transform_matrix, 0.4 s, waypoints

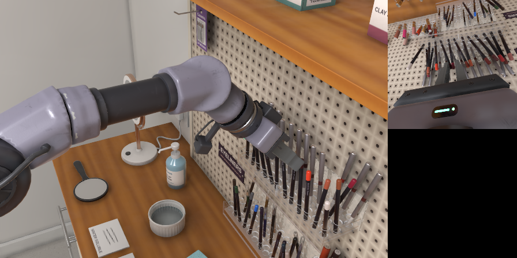R 468 543 84, 53 43 -73, -71 70 -10, 18. Camera 509 -97 559, -29 78 -55, 94 34 -1
matrix: -0.470 -0.709 0.525 0.468 -0.569 0.699 0.433 0.543 -0.674 -0.095 -0.732 0.084; gripper: 0.018

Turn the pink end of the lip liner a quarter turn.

matrix: -0.467 -0.710 0.526 0.471 -0.569 0.697 0.436 0.545 -0.676 -0.096 -0.730 0.083
